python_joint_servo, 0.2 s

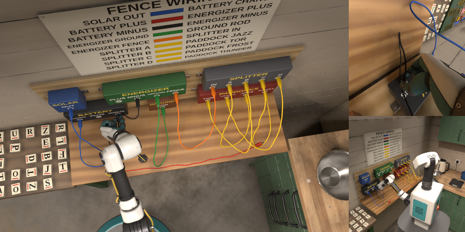R joints 28 1 99 18 -83 -115, 616 -218 104, 81 -29 -50, 2 88 -48, 4, tips 15 32 124, 15 61 126, 7 43 70, -10 41 62, -22 40 56. Torso joints 428. Base. Camera 245 -340 1293, 26 -8 -96, -29 -96 0
arm.servo_j([0.487, 0.015, 1.727, 0.314, -1.452, -2.013])
arm.gripper.move(0.004)
arm.move_thumb(0.015, 0.032, 0.124)
arm.move_index(0.015, 0.061, 0.126)
arm.move_middle(0.007, 0.043, 0.070)
arm.move_ring(-0.010, 0.041, 0.062)
arm.move_little(-0.022, 0.040, 0.056)
torso.move(0.428)
base.move(0.000, 0.000, 0.000)

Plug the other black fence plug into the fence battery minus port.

arm.servo_j([0.488, 0.015, 1.726, 0.314, -1.450, -2.014])
arm.gripper.move(0.014)
arm.move_thumb(0.015, 0.026, 0.124)
arm.move_index(0.015, 0.067, 0.126)
arm.move_middle(0.007, 0.043, 0.072)
arm.move_ring(-0.010, 0.040, 0.065)
arm.move_little(-0.021, 0.039, 0.059)
